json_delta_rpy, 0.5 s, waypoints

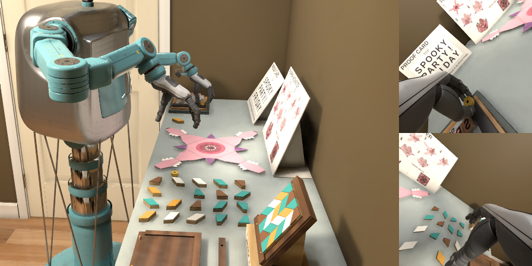R 419 -181 258, 0 0 -100, 100 0 0, 96, tips 15 -12 123, 21 106 124, 4 106 125. L 283 607 52, -1 0 -100, -100 -10 1, 18, tips 14 -31 124, 23 -65 126, 6 -64 125. Base. Camera 814 -1369 733, -25 89 -38, 96 27 3

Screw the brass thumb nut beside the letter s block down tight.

{"right": {"position": {"x": 0.3, "y": -0.6, "z": -0.4}, "thumb": {"thumb_x": -0.1, "thumb_y": 0.0, "thumb_z": 0.0}, "index": {"index_x": 0.0, "index_y": -0.1, "index_z": 0.0}}, "left": {"position": {"x": 0.5, "y": -1.9, "z": 0.0}, "rotation": {"roll": -0.1, "pitch": -0.5, "yaw": 2.6}, "grip": 0.27, "thumb": {"thumb_x": 0.1, "thumb_y": 3.9, "thumb_z": 0.3}, "index": {"index_x": 0.1, "index_y": -3.1, "index_z": -0.3}, "middle": {"middle_x": -0.1, "middle_y": -4.2, "middle_z": 0.2}}, "base": {"forward": 0.1, "left": -0.6, "turn_left": 0.0}}
